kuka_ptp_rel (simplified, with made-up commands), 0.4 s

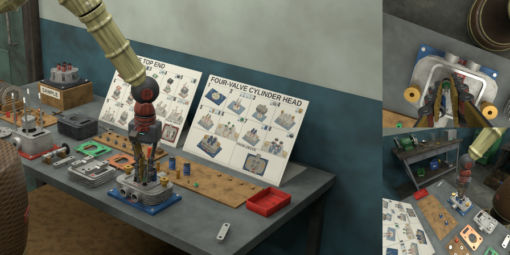R joints -10 15 38 94 1 32 -62, 547 91 92, 0 1 -100, -95 32 0, 13. Torso joints 252. Base. Camera 596 -1530 929, 5 92 -38, 100 -4 3

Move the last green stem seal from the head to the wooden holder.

PTP_REL {A1 0.00, A2 -1.81, A3 -0.97, A4 0.74, A5 -0.05, A6 2.03, A7 0.05}
GRIP(0.1)
